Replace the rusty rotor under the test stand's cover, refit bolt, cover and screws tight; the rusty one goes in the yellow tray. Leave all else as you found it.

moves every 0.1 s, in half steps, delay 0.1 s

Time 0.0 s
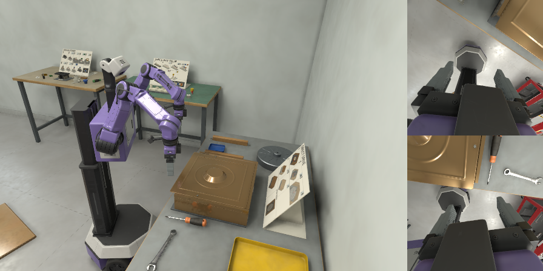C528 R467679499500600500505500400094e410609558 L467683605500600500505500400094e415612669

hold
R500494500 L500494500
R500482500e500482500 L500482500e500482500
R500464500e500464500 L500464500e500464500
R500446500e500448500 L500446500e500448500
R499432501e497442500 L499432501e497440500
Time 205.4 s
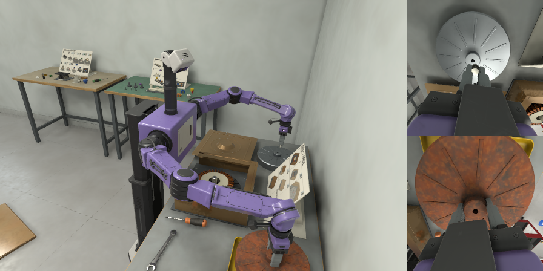C528 R566704404500600501499501400048e486646431 L628706611500600501462501407016e550638642

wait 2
R497476508
R495474510
R494472511
hold
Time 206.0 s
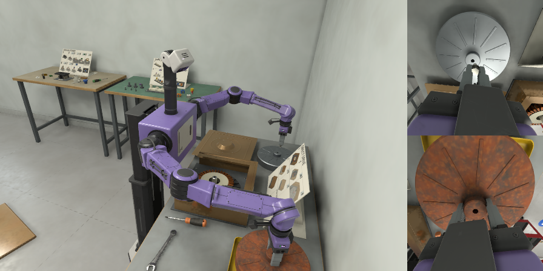C528 R566703404500600501499501400048e486645431 L628706611500600501462501407016e550638642

hold
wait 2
R497484506
R497490506
R495498507
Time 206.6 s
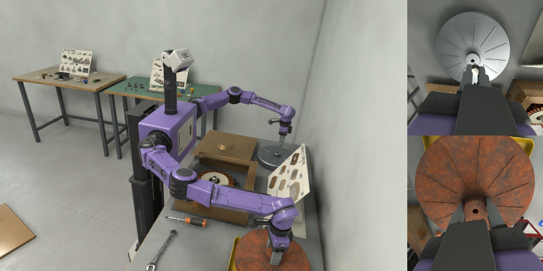C528 R566703405500600501499501400048e486645431 L628706611500600501462501407016e550638642

R494508505
R494518505
R496526504
R496534504
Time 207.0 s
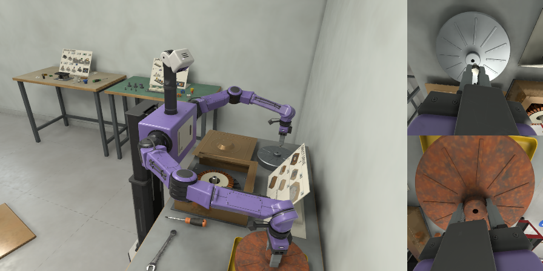C528 R566708405500600501499501400048e486647431 L628706611500600501462501407016e550638642

R497540506
R495540507
R495538507
R494534505
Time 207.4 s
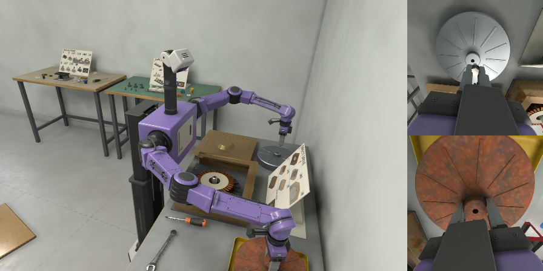C528 R566716405500600501499501400048e486650431 L628706611500600501462501407016e550638642

R497528506
R496520504
R497512506
R496506504
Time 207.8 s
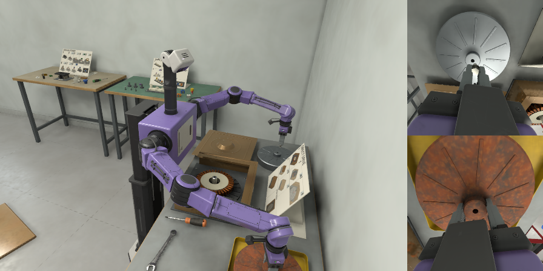C528 R566724405500600501499501400048e488653432 L628706611500600501462501407016e550638642

R496500504
R496494504
R497490506
hold
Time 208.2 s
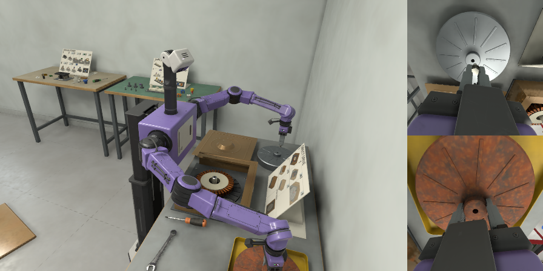C528 R566727405500600500499500400048e488654432 L628706611500600500462501407016e550638642

hold
hold
R497504506500500500522 L497502506500504500500
L495506507500508500500
L493514510499514501500
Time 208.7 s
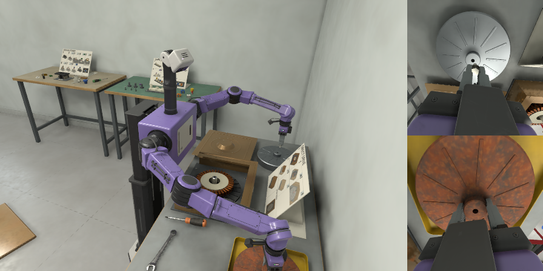C528 R566727405500600500499500400048e488654433 L628706611500600500462501408016e550638641

R496504501 L493522510499518501500
R497490497 L494528508500520500500
R499468499 L494532508500520500500
R499436499 L494528508499516499500
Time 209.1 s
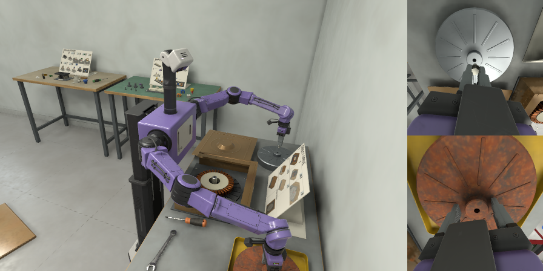C528 R566727406500600500499500400070e488654433 L627709612500600500454500411016e550639643

R499414501 L494524508
R499414501 L496516504
R497424500500500500524e489472494 L497512500500502500500
R496440501501500499500e485480492
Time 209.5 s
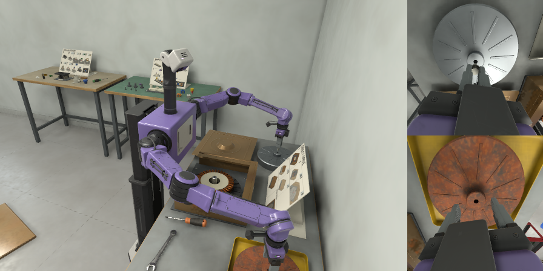C528 R566716406500600500499500400070e487649431 L626713614500600499448500414016e549641644

R490446504502498496500e472482485
R474440510500498492500e443478471 L500500500
R452430519499496487500
R425424531501496483500
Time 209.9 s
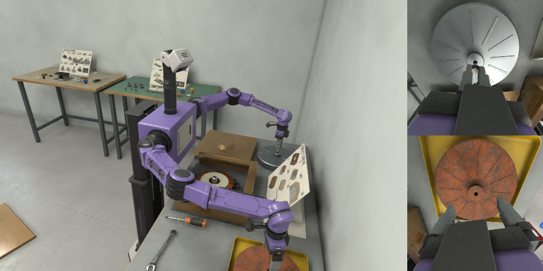C528 R564706406503600500500500400094e479645427 L626715613500600500448500415016e550641644

R402424541501494480500
R380434550502494479500
R367442557502494479500
R360442560504494480500
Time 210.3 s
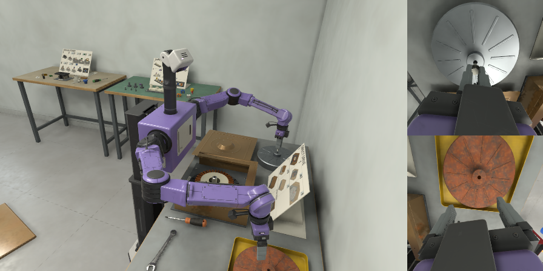C528 R551695411512599500502499400094e461642421 L626714614500600500448500415016e550641644

R359438562504492480500
R363428561502492479500
R367424559502492479500
R379426554504492480500
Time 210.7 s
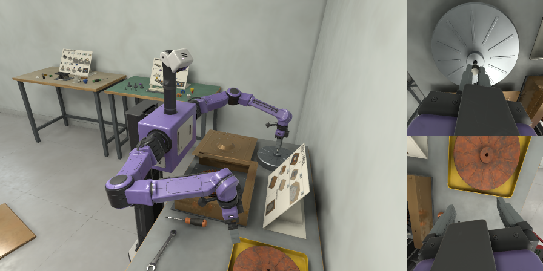C528 R529686420525597501506500400094e433648421 L626714613500600500448500415016e550641644

R392432548504494483500e396554541
R416446536503496486500e422538536
R439462526502496490500e445526529
R463478515e472512517
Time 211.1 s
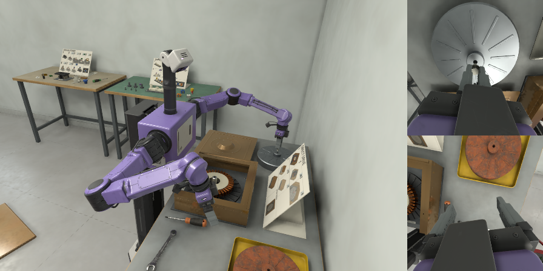C528 R512674427535593503509500400094e416657426 L626714614500600500448500415016e550641644

Re488506508
hold
hold
hold
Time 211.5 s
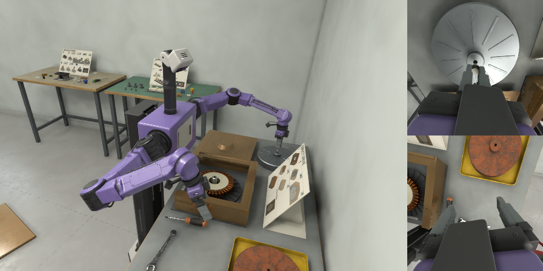C528 R507672429537593504510500401094e412659429 L626714614500600500448500415016e550641644

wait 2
R501502499
R502504496
R503506494
hold
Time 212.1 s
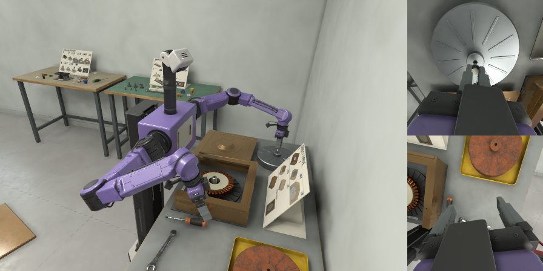C528 R507672429537593504511500401094e412659429 L626714614500600500448500415016e550641644

R500502497
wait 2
L501506499
L501512499
L501512499
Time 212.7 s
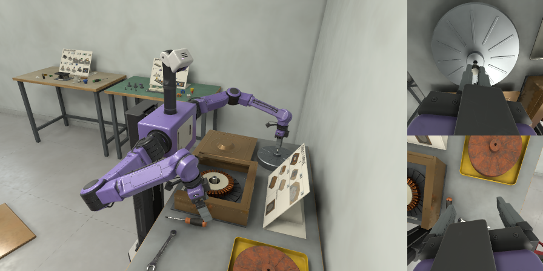C528 R507672428537593504511500401094e412659429 L626714613500600500448500415016e550641644

L501508499
L500506500
L500506500
L500508500
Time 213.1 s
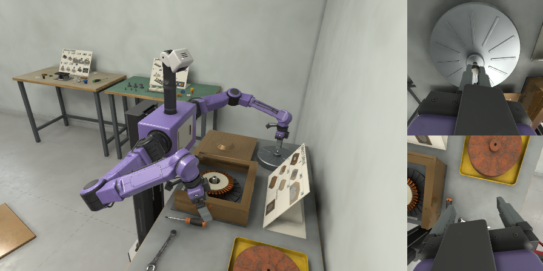C528 R507672428537593504511500401094e412659429 L626716613500600500448500415016e550642643

L500512500
L500512500
L500510500
hold
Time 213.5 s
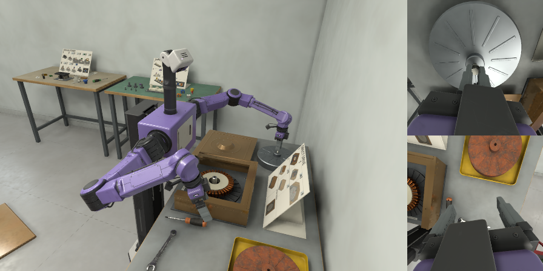C528 R507672428537593504511500401094e412659429 L626718613500600500448500415016e550642643

hold
hold
L500506500
L500512500
L499516501
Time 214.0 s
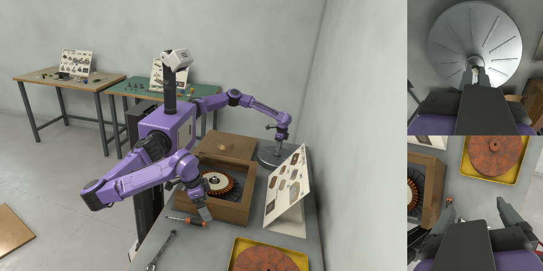C528 R507672428537593504511500401094e412659429 L626719613500600500448500415016e550643643

L499518501
hold
L500506500500500500540
L500502500500500500540
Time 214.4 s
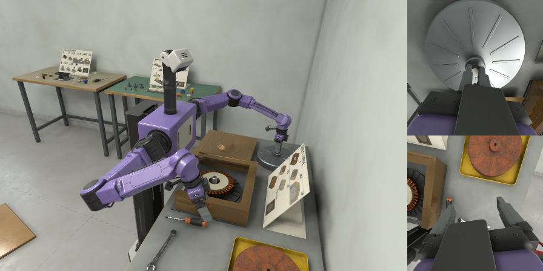C528 R507672428537593504511500401094e412659429 L626721613500600500448500415016e551644643

L500500500500500500540
L500500500500500500540
L500500500500500500540
L500500500500500500540
L500500500500500500537
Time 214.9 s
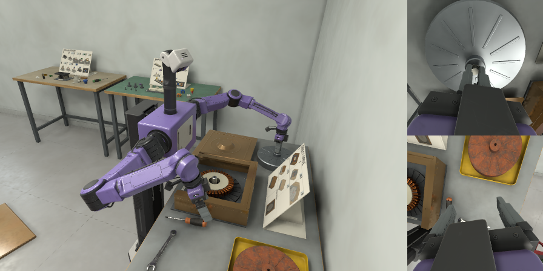C528 R507672428537593504511500401094e412659429 L626722613500600500448500415027e551644642

hold
hold
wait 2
L500504500
L500510500
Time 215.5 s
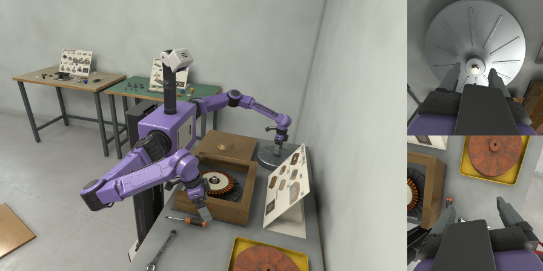C528 R507672428537593504511500401094e412659429 L626722613500600500448500415064e551644642

L500518500
L500526500e503514497
L500530500e501518499
L499530499
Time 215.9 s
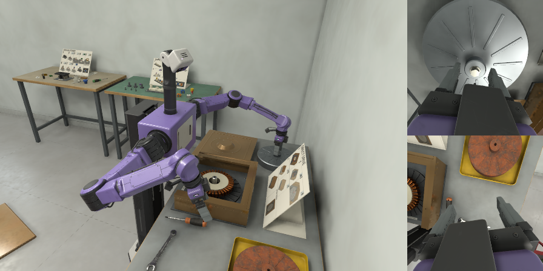C528 R507672428537593504511500401094e412659429 L626725613500600500448500415064e551645642

L500524500
L500516500
L500510500
hold
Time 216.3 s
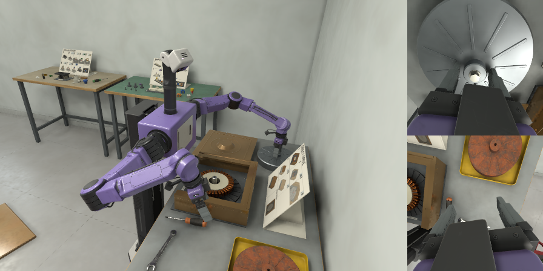C528 R507672428537593504511500401094e412659429 L626728613500600500448500415064e551647641

hold
L500500500500500500460
L500500500500500500460
L500500500500500500460
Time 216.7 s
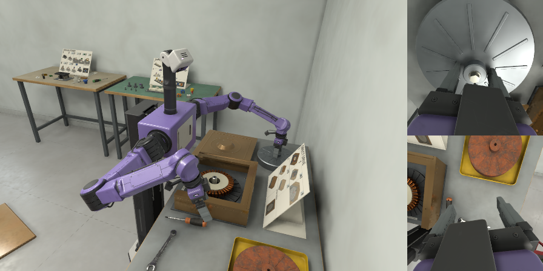C528 R507672428537593504511500401094e412659429 L626729613500600500448500415048e552647641

L500500500500500500490
L500500500500500500490
L500500500500500500490
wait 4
L500498500
L500496500
L500492500
L500488500
L500482500
L500476500
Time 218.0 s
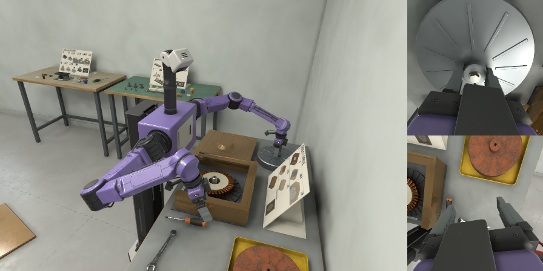C528 R508672428537593504511500401094e412659429 L626729613500600500448500415048e551647642

L500468500
L500460500
L497448497
L496442496
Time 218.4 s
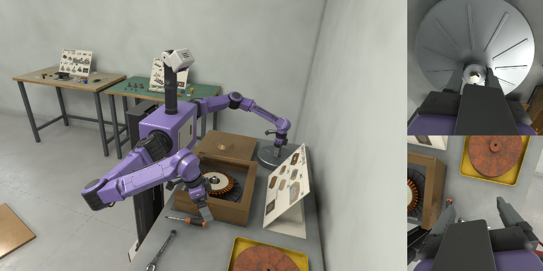C528 R508672429537593504511500401094e412659429 L626728614499600500448499415048e551646642

L493424493
L490422493
L490422493
L486426494
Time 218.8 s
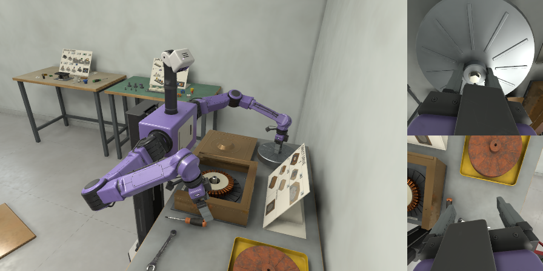C528 R508672429537593504511500401094e412659429 L626721613499600500448499415048e550643643

L479428495
L473426497e483482526
L465424500e477484534
L457424501e471484540
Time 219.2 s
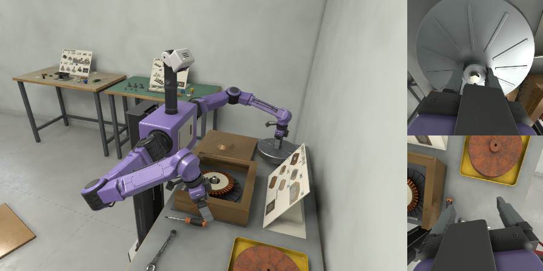C528 R508672429537593504511500401094e412659429 L624712613499600500448500414048e548639645

L449426506e465480545
L442430510
L433436516
L426442519
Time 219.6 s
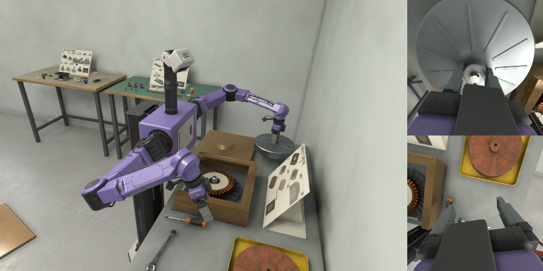C528 R508672429537593504511500401094e412659429 L618704614499600500448500414048e543637652

L421450523
L415456526
L412462529
L411468527
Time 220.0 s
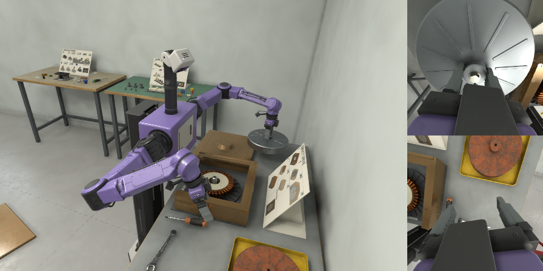C528 R508672429537593504511500401094e412659429 L606698618500600500448500414048e534638662

L411472524
L410478520
L413480512
L415482502
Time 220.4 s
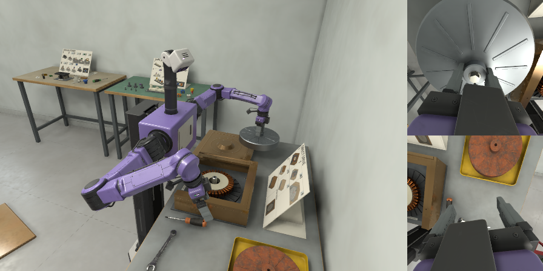C528 R508672429537593504511500401094e412659429 L591696623500600500448500414048e522646672

L420482489
L425484477
L429484464
L433484453
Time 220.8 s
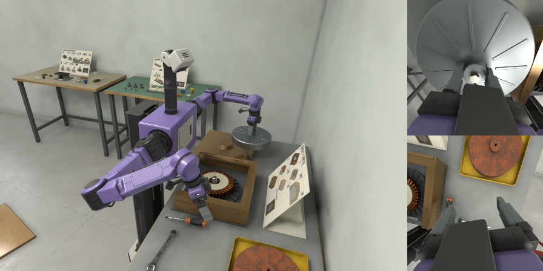C528 R508672429537593504511500401094e412659429 L581696622500600500448500414048e516651675

L435484441
L439484431
L441484424
L444484418
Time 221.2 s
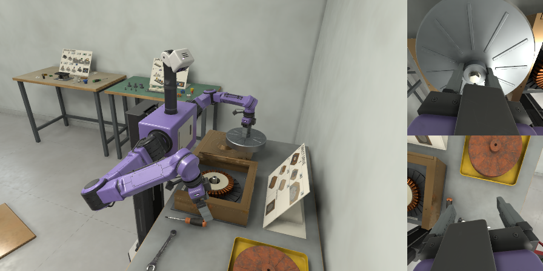C528 R508672429537593504511500401094e412659429 L571696614500600500449500414048e515653676

L444484415
L446484417
L447484416
L448484414
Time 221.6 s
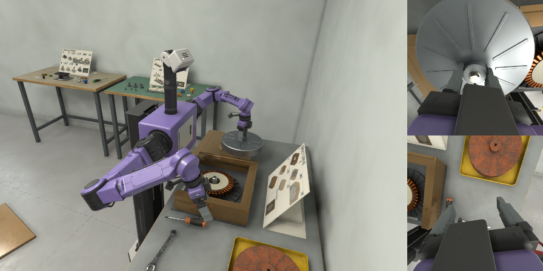C528 R508672429537593504511500401094e412659429 L563696600500600500448500414048e521646672

L450484413e553448460
L451484414e556448449
L453484413e556448446
L453484413e555442436
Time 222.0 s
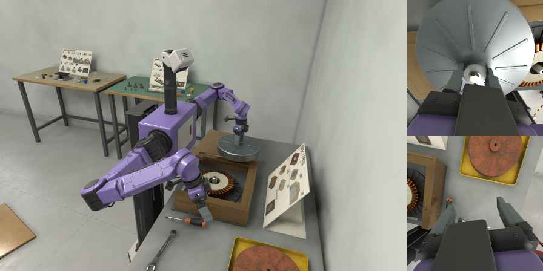C528 R508672429537593504510500401094e412659429 L557696589500600500449500414048e528639667

L453486413e554442429
L453486413e551442423
L451486414e547446421
L450488416e543448414
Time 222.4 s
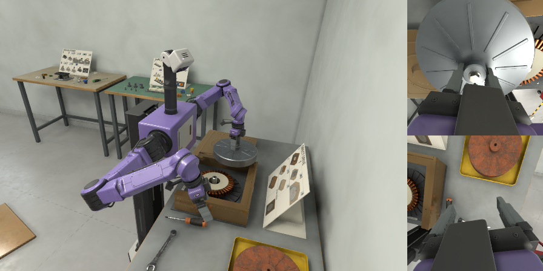C528 R508672429537593504511500401094e412659429 L550696575500600500448500414048e537631657

L447490418e539454415
L444490421e534456409
L442492422e529458411
L440492425e525464409
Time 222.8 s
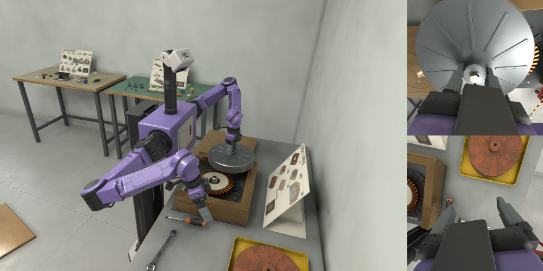C528 R508673428537593504510500401094e412659429 L543696562500600500448500414048e544624644

L435494426e521466407
L435496429e517472406
L438496432e511472408
L442496437e507476413
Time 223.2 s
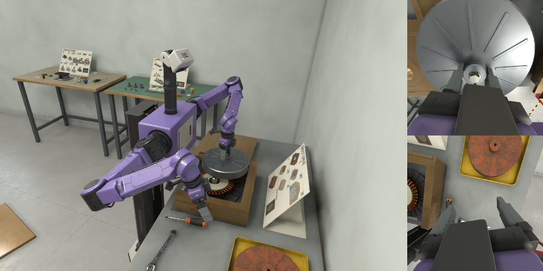C528 R508673428537593504511500401094e412659429 L534698551500600500448501414048e548619630

L446494444499502501500e503482421
L453492451e497484429
L459492459e495486442
L466490466e494488452
